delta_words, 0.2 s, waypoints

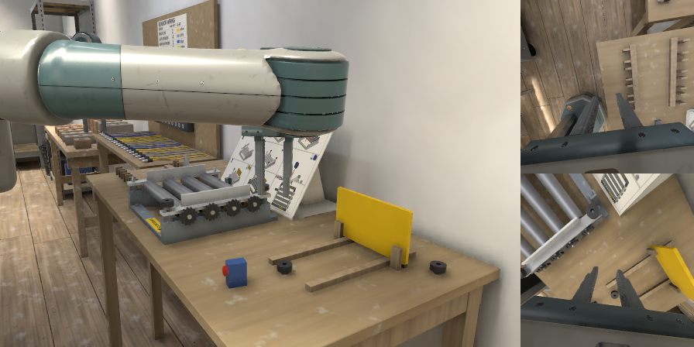R 30 248 852, 1 100 0, 97 -1 -23, 43. L -533 181 1324, 0 100 0, 85 0 52, 43. Base. Camera 375, 0 24 97, 100 -1 0

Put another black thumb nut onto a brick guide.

R right 9 down 22 near 67 ccw 10 L right 0 tipaway 0 B500500500
